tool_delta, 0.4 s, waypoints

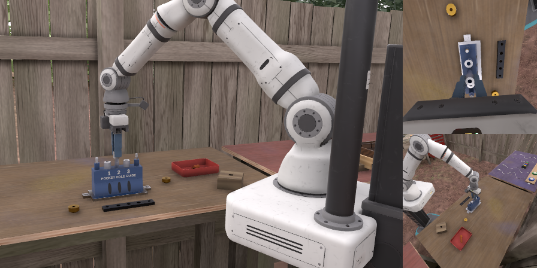R -250 335 1228, 1 100 0, 43 0 -90, 19. Base. Camera 469, 1 21 98, 100 -3 0

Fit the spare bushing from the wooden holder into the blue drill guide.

R500500512500500500490
